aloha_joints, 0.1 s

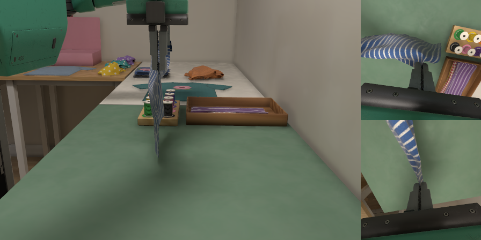R joints 111 47 -105 115 -78 84 -30, 516 -203 232, 0 -1 -100, 100 10 0, 3. L joints 98 17 -84 104 99 -96 96, 491 -20 265, 0 0 -100, -14 99 0, 3. Torso joints 598. Base. Camera 664 -848 321, -15 94 -29, 99 16 1
[1.712, 0.297, -1.472, 1.821, 1.732, -1.671, 1.680, 0.02, 1.938, 0.816, -1.841, 2.009, -1.355, 1.473, -0.517, 0.02, 0.598, 0.000, 0.000, 0.000]

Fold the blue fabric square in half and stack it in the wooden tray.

[1.694, 0.300, -1.485, 1.813, 1.710, -1.659, 1.666, 0.02, 1.919, 0.810, -1.848, 2.002, -1.374, 1.459, -0.519, 0.03, 0.598, 0.000, 0.000, 0.000]
